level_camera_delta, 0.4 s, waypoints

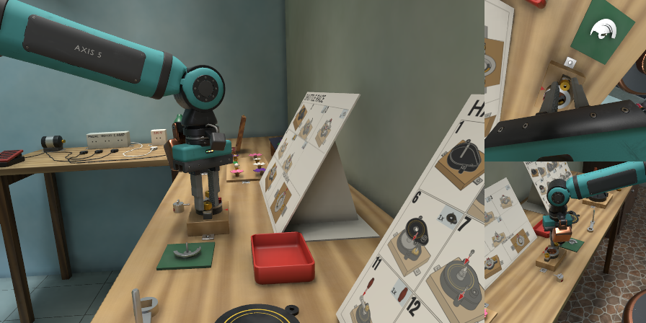R -83 220 676, 0 100 0, -78 0 -63, 25. Camera 284, -1 20 98, 100 5 0

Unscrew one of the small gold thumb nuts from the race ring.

R500499500500617500500
